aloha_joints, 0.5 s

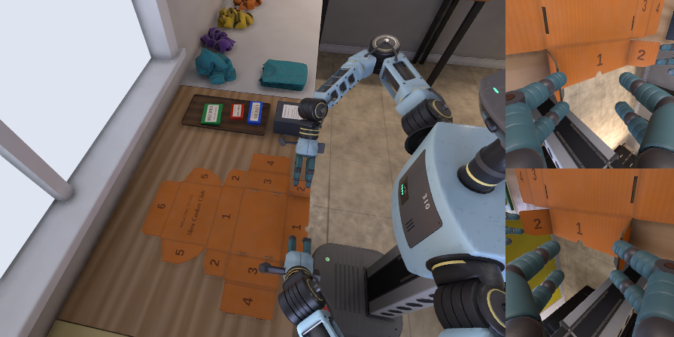R joints 112 72 -120 128 -59 49 -51, 372 -120 106, -1 65 -76, 1 -76 -65, 53, tips 19 -38 131, 19 31 130, -19 31 130, -19 -38 131. L joints 109 74 -117 129 -62 49 -49, 368 122 106, 1 -66 -75, 1 -75 66, 53, tips 19 38 131, 19 -31 130, -19 -31 130, -19 38 131. Torso joints 677. Base. Camera 436 374 846, 11 -56 -82, -98 -18 -1
[1.897, 1.293, -2.035, 2.259, -1.076, 0.851, -0.850, 0.47, 0.019, 0.038, 0.131, 0.019, -0.031, 0.130, -0.019, -0.031, 0.130, -0.019, 0.038, 0.131, 1.953, 1.260, -2.096, 2.233, -1.032, 0.847, -0.891, 0.47, 0.019, -0.038, 0.131, 0.019, 0.031, 0.130, -0.019, 0.031, 0.130, -0.019, -0.038, 0.131, 0.677, 0.000, 0.000, 0.000]

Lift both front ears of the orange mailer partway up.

[1.801, 1.081, -2.027, 2.250, -1.156, 0.625, -0.707, 0.53, 0.019, 0.038, 0.131, 0.019, -0.038, 0.131, -0.019, -0.038, 0.131, -0.019, 0.038, 0.131, 1.845, 1.056, -2.073, 2.228, -1.081, 0.618, -0.774, 0.53, 0.019, -0.038, 0.131, 0.019, 0.038, 0.132, -0.019, 0.038, 0.132, -0.019, -0.038, 0.131, 0.680, 0.000, 0.000, 0.000]
